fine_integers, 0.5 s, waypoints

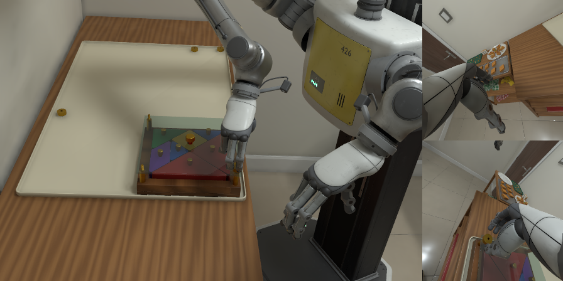R 440 95 110, 1 0 -100, 69 72 1, 34, tips 14 25 134, 26 76 135, 7 76 135, -11 44 71. L 472 422 234, 0 0 -100, -100 0 0, 104, tips 9 10 133, 25 -112 135, 6 -113 135, -11 -113 131. Base. Camera 944 894 810, -39 -72 -57, -90 43 6
44031,9507,10967,11688,29045,30,3426,1447,2546,13384,2574,7584,13520,708,7601,13539,-1060,4363,7121,47246,42237,23413,-22203,22208,-58,10370,876,995,13308,2488,-11244,13485,650,-11258,13531,-1132,-11325,13128,0,0,0

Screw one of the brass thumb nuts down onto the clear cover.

44091,9590,9479,10508,29615,124,2018,1536,3087,13382,2574,6808,13521,707,6677,13543,-1057,4365,7108,47241,42301,23376,-22225,22210,11,10370,876,995,13308,2488,-11244,13485,650,-11258,13531,-1132,-11325,13128,2,-1,-7
